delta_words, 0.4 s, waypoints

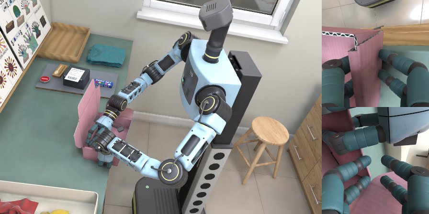R -115 1061 943, -38 47 -79, -22 -88 -42, 13, tips 19 -13 130, 19 16 131, -19 16 131, -19 -16 131. L -42 1132 922, 5 94 34, -13 34 -93, 6, tips 19 11 129, 19 -11 129, -19 -11 129, -19 11 129. Base. Camera 1960, 11 64 76, 98 -18 0

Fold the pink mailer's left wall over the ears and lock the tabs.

R left 2 down 10 away 1 tipaway 1 open 32t499468504i500500501m500500500r500500500 L left 1 down 1 tipaway 0 open 3t500502501i500499500m500498501r500501501 B500500500
